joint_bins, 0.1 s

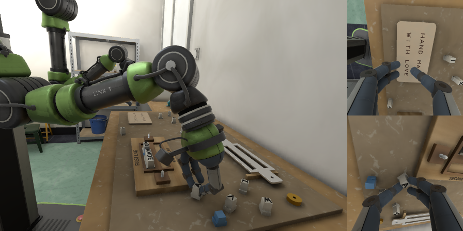R joints 10 25 85 -14 -81 -128, 668 -310 847, 12 27 -95, -53 83 17, 8, tips 0 -13 145, 12 13 147, -12 11 145. L joints -4 -9 139 -11 -91 -167, 413 220 900, -1 0 -100, 97 23 -1, 22, tips 0 20 146, 12 -19 147, -12 -19 146. Torso joints 569. Base. Camera 596 -625 1080, 2 96 -27, 100 0 7

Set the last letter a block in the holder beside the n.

127 128 137 130 119 123 0 128 128 128 128 128 128 128 128 128 128 128 128 128 128 128 43 128 128 128 128 128 128 128 128 128 128 128 128 128
